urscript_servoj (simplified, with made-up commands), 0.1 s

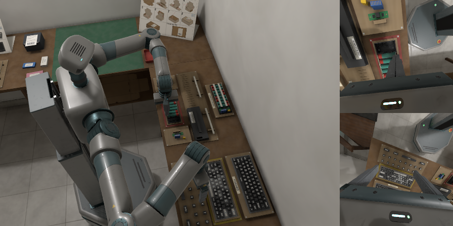R joints 44 100 -27 124 -74 100 -151, 356 -531 1049, 0 0 -100, 0 100 0, 128. L joints 81 19 -94 121 -101 88 2, 438 10 836, 0 0 -100, -98 20 0, 0. Torso joints 666. Base. Camera 120 -959 2191, 20 57 -80, 93 -37 -4
right: servoj([0.7645, 1.7451, -0.4761, 2.1628, -1.2984, 1.7413, -2.6290])
right: rq_move(0)
left: servoj([1.4103, 0.3277, -1.6485, 2.1204, -1.7705, 1.5416, 0.0280])
left: rq_move(255)
set_torso([0.666])
set_base([0.000, 0.000, 0.0000])

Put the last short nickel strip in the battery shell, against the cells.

left: servoj([1.4108, 0.3279, -1.6482, 2.1188, -1.7685, 1.5424, 0.0261])
left: rq_move(227)
